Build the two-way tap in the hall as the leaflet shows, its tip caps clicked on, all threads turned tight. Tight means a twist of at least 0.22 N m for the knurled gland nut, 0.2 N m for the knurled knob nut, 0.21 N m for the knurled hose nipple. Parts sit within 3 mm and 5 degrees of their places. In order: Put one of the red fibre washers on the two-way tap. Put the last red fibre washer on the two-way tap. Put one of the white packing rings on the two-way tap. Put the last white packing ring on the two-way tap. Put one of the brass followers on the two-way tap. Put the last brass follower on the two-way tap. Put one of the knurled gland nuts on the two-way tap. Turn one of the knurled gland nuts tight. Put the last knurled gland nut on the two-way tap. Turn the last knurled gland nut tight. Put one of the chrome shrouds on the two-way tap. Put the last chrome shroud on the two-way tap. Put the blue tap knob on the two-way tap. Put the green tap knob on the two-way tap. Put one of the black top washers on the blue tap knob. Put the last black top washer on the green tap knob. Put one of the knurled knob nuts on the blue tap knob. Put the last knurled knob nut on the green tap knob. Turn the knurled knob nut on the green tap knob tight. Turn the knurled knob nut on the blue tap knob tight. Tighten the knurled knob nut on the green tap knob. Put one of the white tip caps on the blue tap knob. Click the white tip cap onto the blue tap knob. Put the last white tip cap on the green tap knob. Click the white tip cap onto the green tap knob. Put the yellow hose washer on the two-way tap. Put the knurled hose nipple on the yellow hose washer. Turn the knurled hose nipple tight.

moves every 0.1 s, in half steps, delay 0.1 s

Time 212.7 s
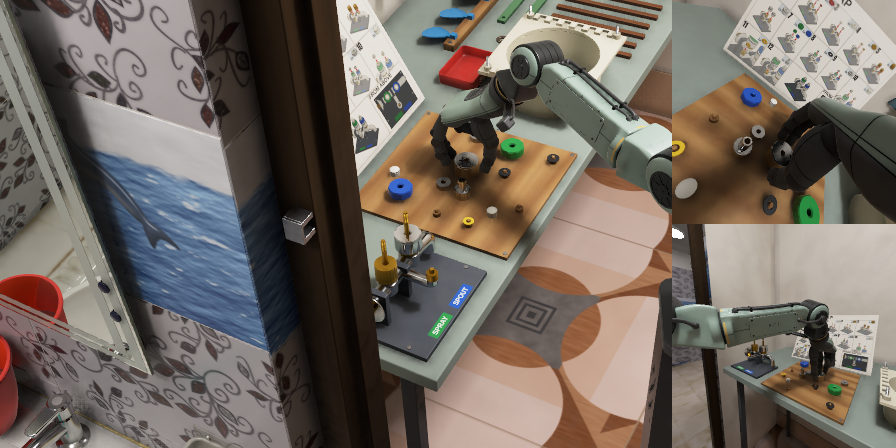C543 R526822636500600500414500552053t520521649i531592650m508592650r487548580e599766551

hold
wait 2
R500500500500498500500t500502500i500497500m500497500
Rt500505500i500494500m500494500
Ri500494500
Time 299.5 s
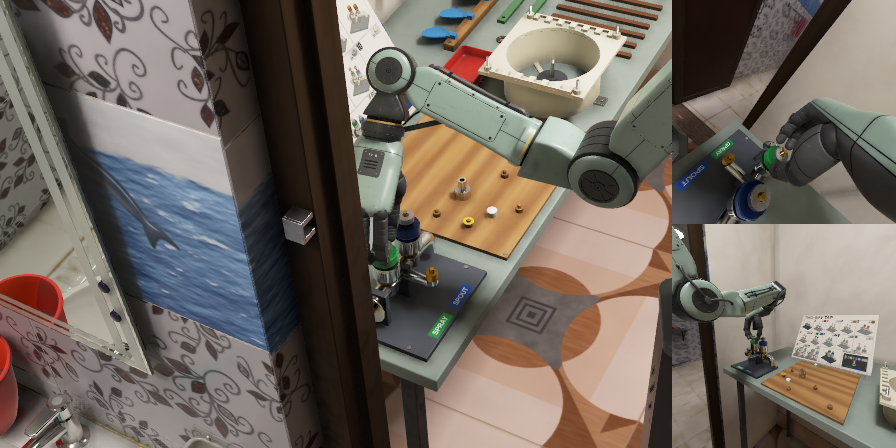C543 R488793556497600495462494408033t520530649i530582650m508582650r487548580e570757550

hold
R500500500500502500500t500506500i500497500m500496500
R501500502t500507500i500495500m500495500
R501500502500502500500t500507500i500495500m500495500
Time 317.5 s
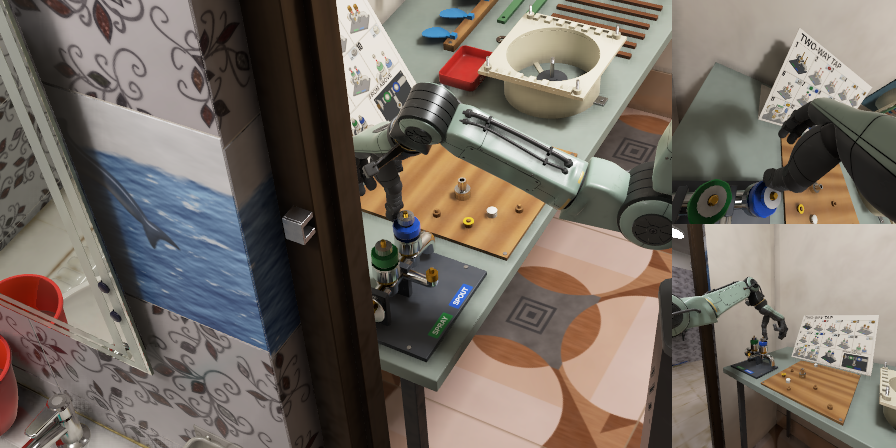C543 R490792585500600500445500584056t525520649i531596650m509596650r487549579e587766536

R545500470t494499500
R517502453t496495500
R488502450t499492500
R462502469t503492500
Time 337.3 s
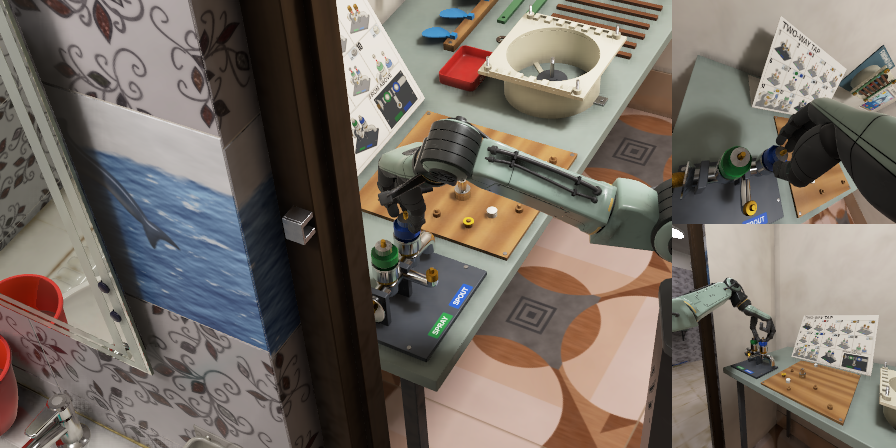C543 R497793571498600505462495592029t516532648i530581650m508579649r487551569e594767530

Rt502501501i501499500r500499506
Rr500498505
Rr500498504
Rt500501500r500499502
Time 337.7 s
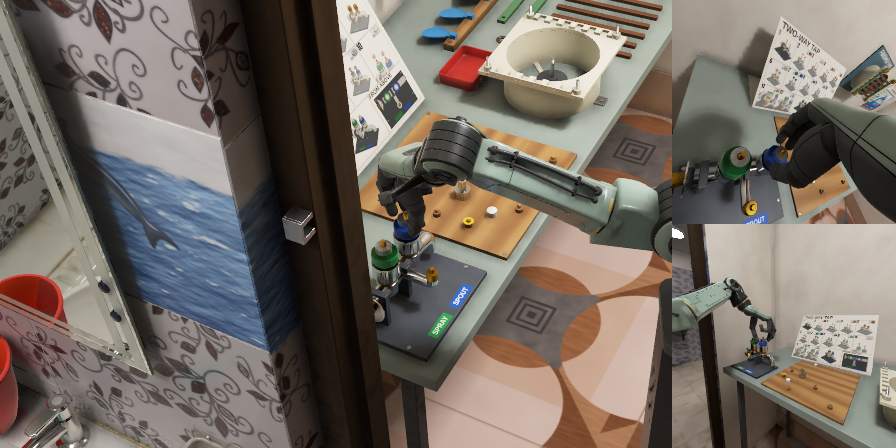C543 R497793571498600505462495592034t519530649i531582650m508582650r487549578e594767530

hold
R500500500500490500500
R500500500500470500500t500501500
R501500502500452500500
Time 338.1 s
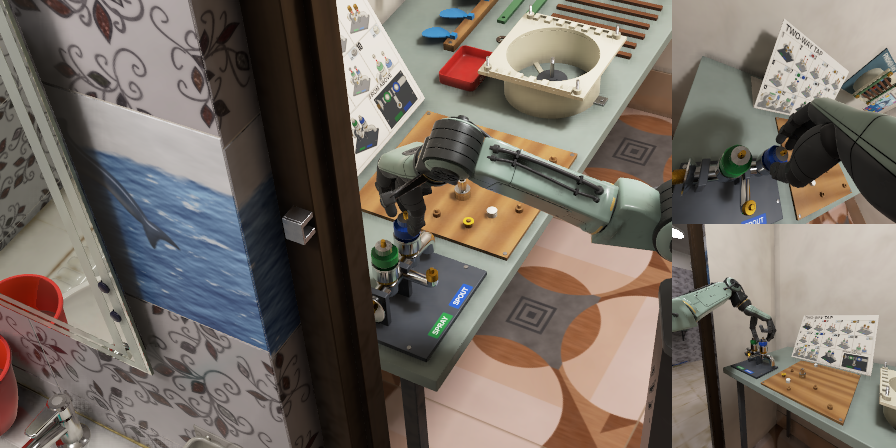C543 R497793571498600505452495588033t519530649i531582650m508582650r487548579e596768530

R504500502500442500500
R503500500501436502500
R500500500500436503500
R500500500498438501500
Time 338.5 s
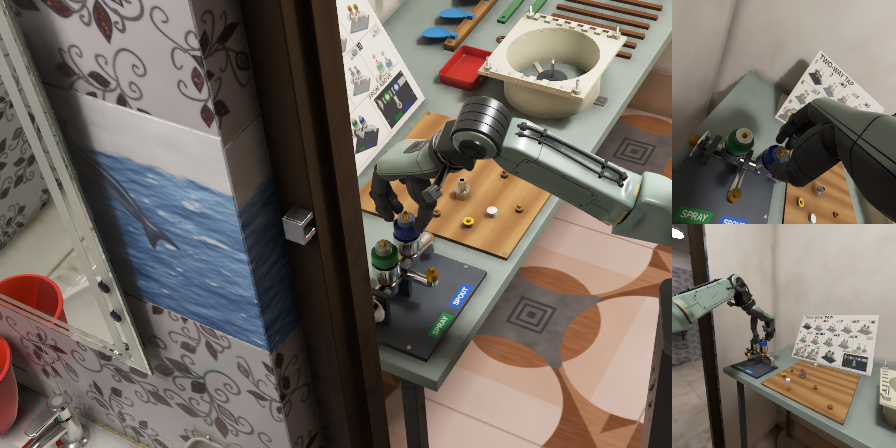C543 R497793571496600503417495556032t520531649i531582650m508582650r487548579e603769531

R501500502500438500500
R500500503500438500500
R500500503498438501500
R501500502498440501500
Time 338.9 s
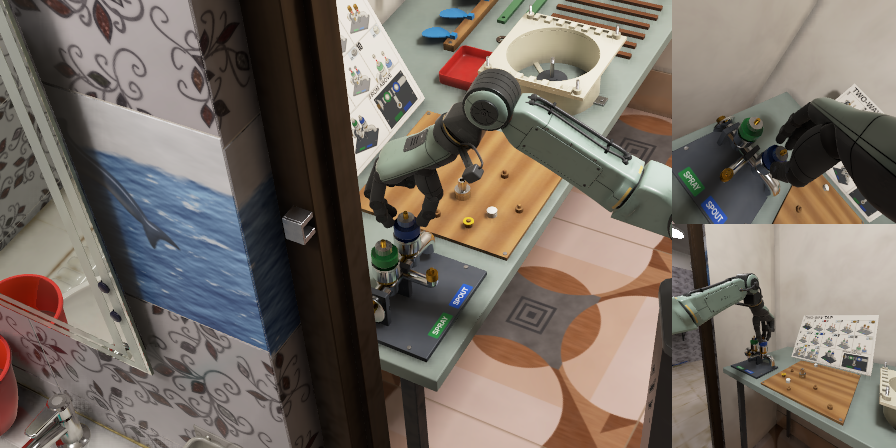C543 R497793571495600501401495511032t520531649i531582650m508582650r487548579e601769534

R500500500500450500500
R500500500499472498500
hold
hold
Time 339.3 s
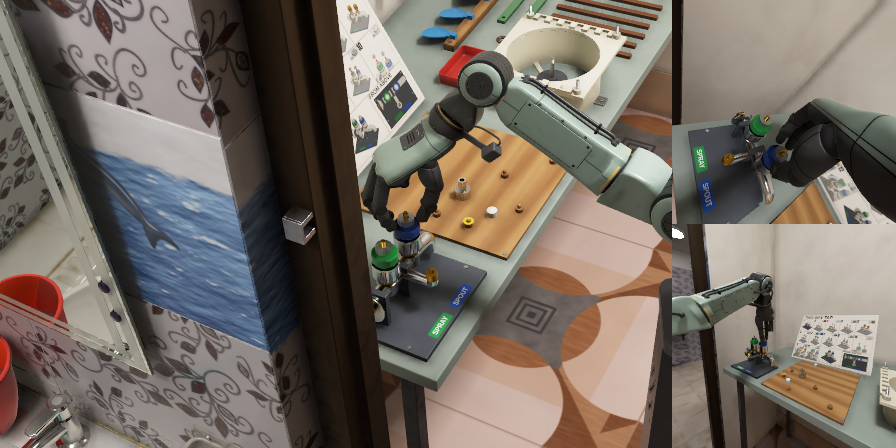C543 R497793571495600500401495487032t520531649i531582650m508582650r487548579e598768538

R500500500500500500500
R500500500i500499500m500499500
Rt500504500i500495500m500496500
Rt500505500i500494500m500495500
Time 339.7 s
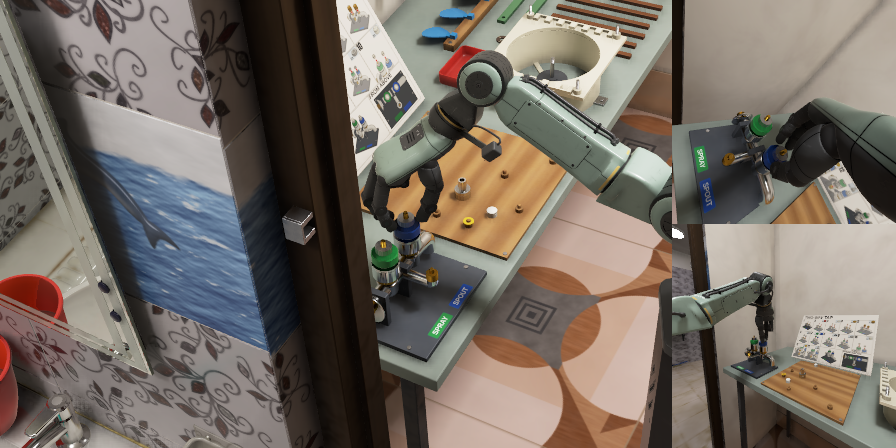C543 R497793571495600500401495487030t520531649i531580650m508581650r487548579e597768538

Rt500505500i500494500m500494500
Rt500505500i500494500m500498500
Rt500502500i500494500m500499499
Rt500502499i499498499m500497498
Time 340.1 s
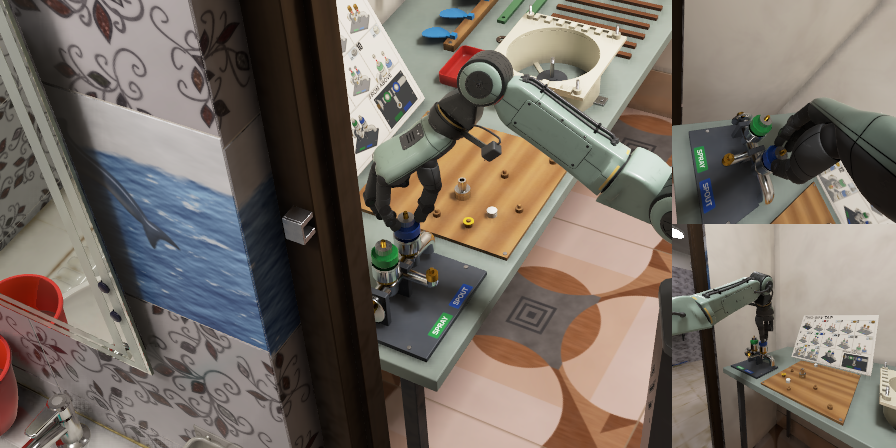C543 R497792571495600500401495487022t520535649i531574651m508577650r487548579e597768538

Rt500508498i499496498m500495498r500500499
Rm500496499r500500498
R501502502500510500500
R500502500500526500500t501508498m500497499r500501498
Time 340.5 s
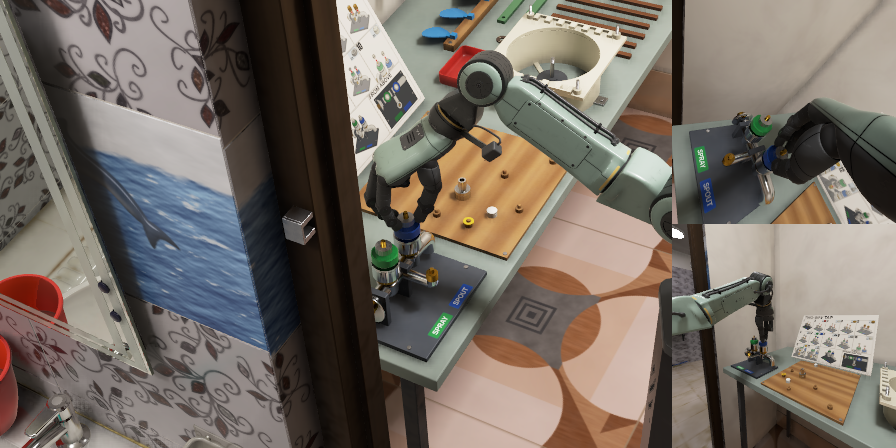C543 R497793571495600500401495490019t519536649i531573650m508575649r487548578e598768537

R499502498500534500500t501508498i499496499
R500502500500538500500t502509498i499496499m500496499r500500498
R500502500500538500500t503510498i499495499m500495499r500500499
R498502501501538502500
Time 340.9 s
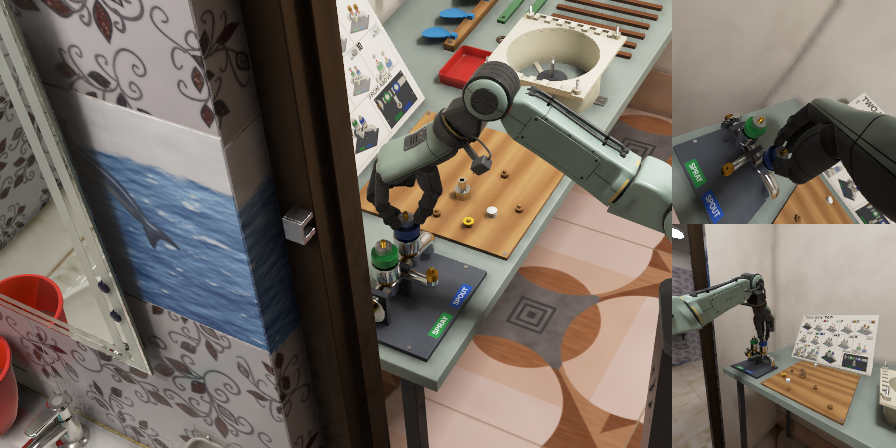C543 R497793571495600500401495514017t517537648i531572650m508575649r487549576e601768534

R500502503501538502500t504511497m500494498r500500499
R500502503500538500500t505513496i498495498
R500502503502538499500
R500502503502540499500t507514496i498494498m499493497
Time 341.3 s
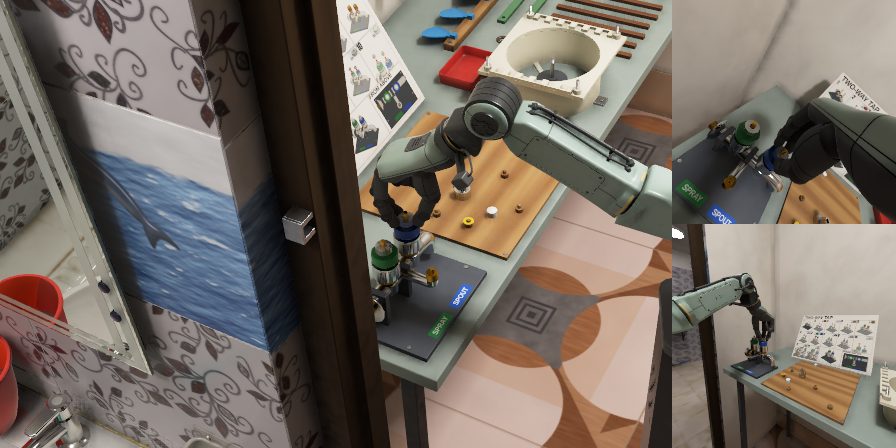C543 R497793571495600502411495545016t516538648i531572649m508574650r487549575e604769531

R500500503500540500500t507515496
R500500503500538500500t508517496i498493498m500492497r500501499
R501500504502528499500
R501500504502514499500t509519495i498492498m500491496
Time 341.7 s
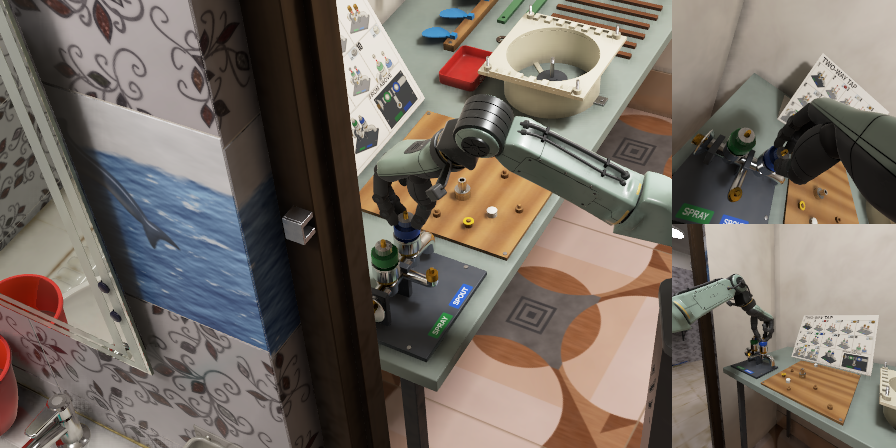C543 R497793571496600504425495566016t516538648i531572650m508574650r487550574e602769531

hold
R501502504500502500500t510521493i498491497m499490495r500500499
hold
R501502504500512500500t511523492i498490496m499489495
R501502504500528500500
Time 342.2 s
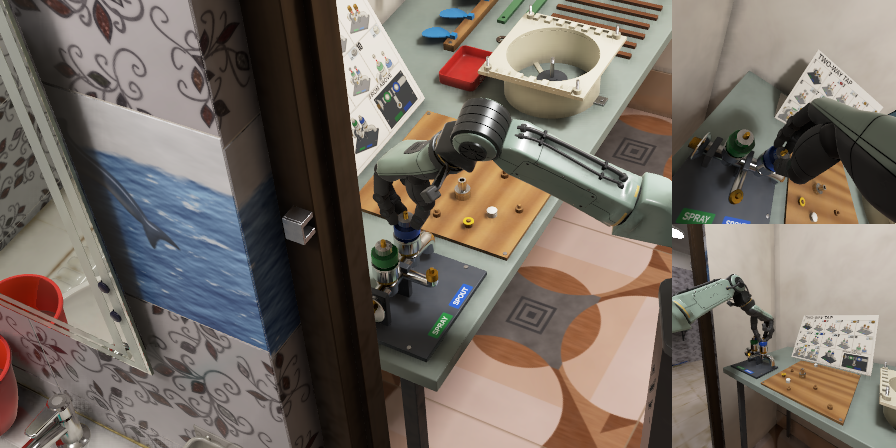C543 R497793571496600504427494568016t516538648i532571650m508574649r487550573e602769531

R501500504500536500500t511525492i497490496m499488495r500500499
R501500504500538500500
R500500503500540497500t511526491i496488496m500487494
R501500504500540497500t512527490
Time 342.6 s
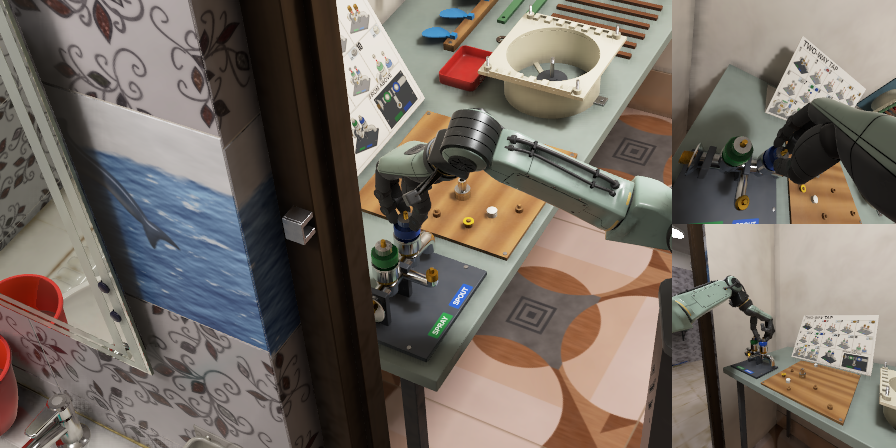C543 R497793571496600504443494582015t516538648i532571649m507573649r487550572e599768530

R502500503500530500500
Rt514530489i497486495m499486494r500500499
hold
Rt514531488i497484494m499487494
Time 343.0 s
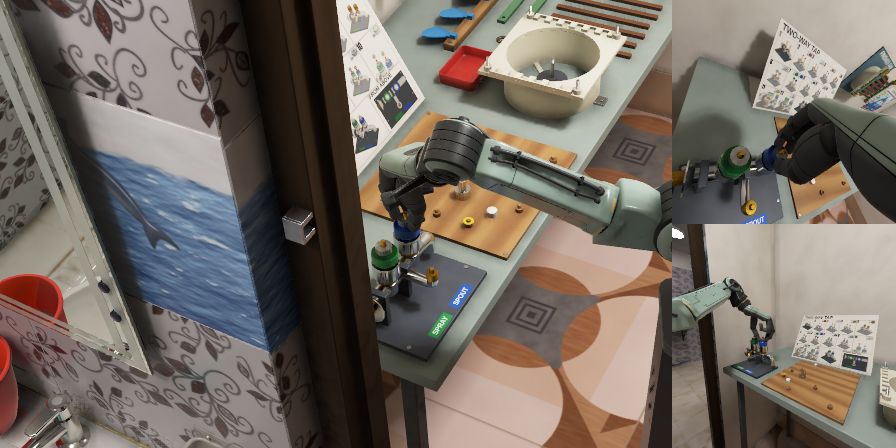C543 R497793571497600505461494592016t516538648i531572650m508572649r487550572e594768530

Rt513532487i496483493
Rt513533487i496482493r500501499
R496502501500502500500t513534486i496481493
hold
Rt514536484i497480492m500489494
